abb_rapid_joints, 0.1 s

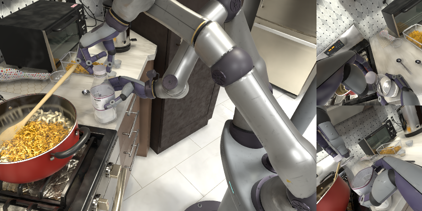R joints -28 33 119 51 -59 35, 591 -101 89, 82 46 -35, 49 -87 1, 69, tips 17 9 137, 27 96 138, 6 94 138, -16 94 133. L joints -46 56 37 -42 77 48, 593 -100 206, -2 3 -100, -100 -4 2, 35, tips 17 -25 137, 25 -77 138, 6 -76 138, -11 -28 71. Camera 432 522 579, -3 -77 -64, -100 0 6
T_ROB_R: MoveAbsJ [-28.3,32.7,119.2,50.9,-58.7,34.8], vmax, fine, tool0;
T_ROB_R: g_MoveTo 69.4;
T_ROB_R: Set_thumb [16.7,9.1,136.9];
T_ROB_R: Set_index [26.5,95.6,138.3];
T_ROB_R: Set_middle [5.5,94.4,138.1];
T_ROB_R: Set_ring [-15.7,94.3,133.3];
T_ROB_L: MoveAbsJ [-46.3,56.4,37.4,-41.5,77.4,47.9], vmax, fine, tool0;
T_ROB_L: g_MoveTo 34.6;
T_ROB_L: Set_thumb [16.8,-25.3,137.3];
T_ROB_L: Set_index [24.8,-76.9,137.6];
T_ROB_L: Set_middle [5.5,-75.9,138.1];
T_ROB_L: Set_ring [-11.0,-28.3,71.1];

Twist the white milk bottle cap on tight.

T_ROB_R: g_MoveTo 66.8;
T_ROB_R: Set_thumb [16.8,11.2,137.0];
T_ROB_R: Set_index [26.5,95.8,138.2];
T_ROB_R: Set_middle [5.5,92.2,138.1];
T_ROB_R: Set_ring [-15.6,93.8,133.2];
T_ROB_L: MoveAbsJ [-46.6,55.2,41.3,-43.4,75.9,52.0], vmax, fine, tool0;
T_ROB_L: g_MoveTo 19.4;
T_ROB_L: Set_thumb [16.4,-33.6,136.1];
T_ROB_L: Set_index [24.8,-74.7,137.3];
T_ROB_L: Set_middle [5.5,-71.6,136.9];
T_ROB_L: Set_ring [-11.0,-28.5,71.0];
